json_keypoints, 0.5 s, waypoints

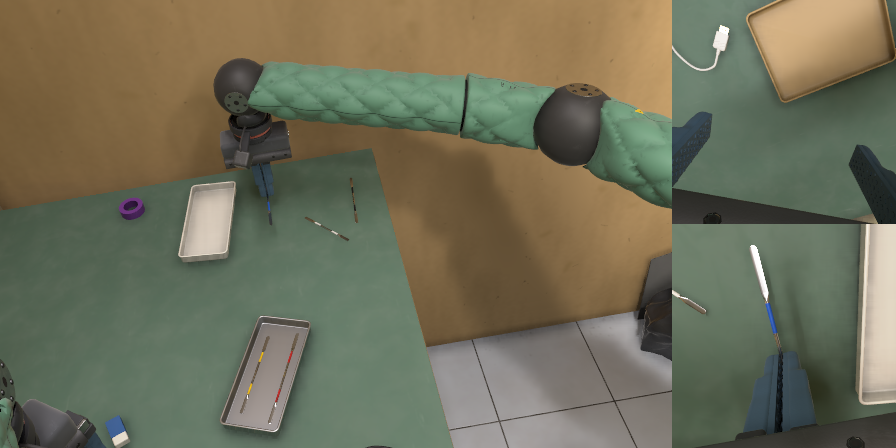R 1051 -351 44, 0 0 -100, 82 57 0, 2. L 869 281 216, 0 0 -100, 0 100 0, 110. Camera 462 375 826, 38 -61 -69, -89 -44 -11
{"right": {"points": [1050.4, -351.3, 164.4, 1042.0, -357.5, 44.3, 1060.0, -345.1, 44.4]}, "left": {"points": [869.4, 281.3, 336.4, 869.2, 346.4, 216.4, 869.2, 216.4, 216.3]}}

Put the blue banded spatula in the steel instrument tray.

{"right": {"points": [944.5, -180.1, 184.2, 935.3, -184.4, 64.3, 953.8, -176.8, 64.2]}, "left": {"points": [869.7, 281.8, 336.1, 869.4, 346.8, 216.1, 869.5, 216.8, 216.2]}}
